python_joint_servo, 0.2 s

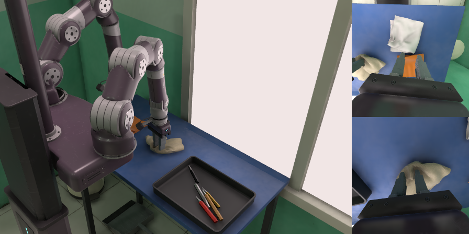R joints -25 49 37 82 0 13 30, 400 -29 34, 0 0 -100, 10 100 0, 26. L joints 1 40 16 116 -2 17 -9, 348 196 130, -17 0 -99, 16 99 -2, 30. Torso joints 811. Base. Camera -444 -913 1041, 60 56 -58, 69 -72 1
right.servo_j([-0.439, 0.856, 0.642, 1.424, 0.008, 0.221, 0.528])
right.gripper.move(0.026)
left.servo_j([0.016, 0.699, 0.278, 2.031, -0.027, 0.299, -0.151])
left.gripper.move(0.030)
torso.move(0.811)
base.move(0.000, 0.000, 0.000)

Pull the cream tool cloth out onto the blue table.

right.servo_j([-0.434, 0.790, 0.634, 1.472, 0.039, 0.272, 0.493])
